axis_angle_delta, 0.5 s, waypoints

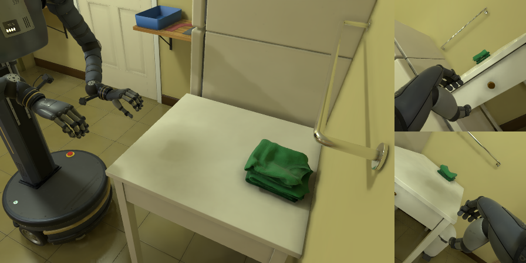R 471 -185 883, 44 1 -90, 90 3 44, 52, tips 15 14 125, 21 80 125, 4 80 125, -13 80 122, -28 83 110. L 478 113 779, 78 -7 -63, -63 5 -78, 48, tips 15 -16 124, 21 -78 125, 4 -78 125, -12 -79 122, -28 -81 110. Base. Camera 1050 -684 1422, -27 74 -61, 93 36 4

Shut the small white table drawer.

right gripper: 5.1; thumb: 0.0 0.1 0.0; index: 0.0 -0.1 0.0; middle: 0.0 -0.1 0.0; ring: 0.0 0.0 0.0; little: 0.0 0.0 0.0
left position: -1.0 0.4 1.0; rotation: 0.14 0.99 -0.01 1.4; gripper: 5.2; thumb: 0.0 0.2 0.0; index: 0.0 -0.3 0.0; middle: 0.0 -0.2 0.0; ring: 0.0 -0.2 0.0; little: 0.0 -0.1 -0.1
base: 0.0 0.0 0.0
